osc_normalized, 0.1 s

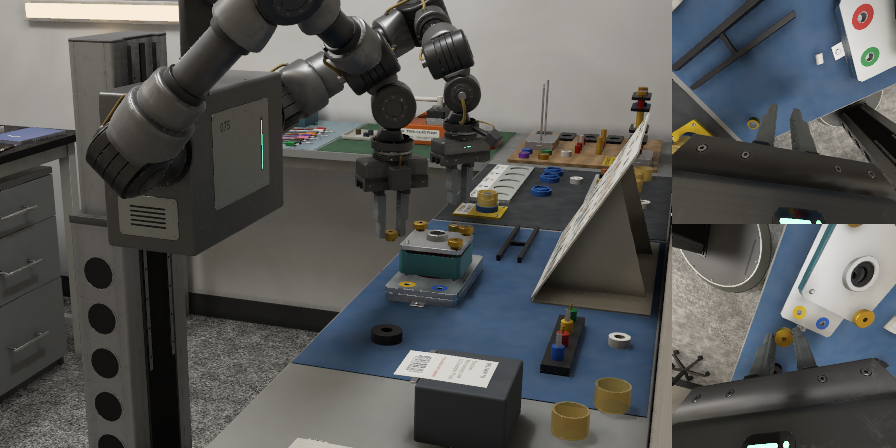R 432 -50 124, -1 0 -100, 77 64 0, 25. L 458 295 99, 0 1 -100, -66 -75 0, 20. Base. Camera 909 -1486 566, -36 89 -28, 93 37 0

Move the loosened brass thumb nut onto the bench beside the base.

[-0.015, -0.090, -0.025, 0.004, 0.000, -0.268, 0.63, 0.042, -0.132, -0.046, -0.001, -0.003, 0.228, 0.65, 0.000, 0.000, 0.000]
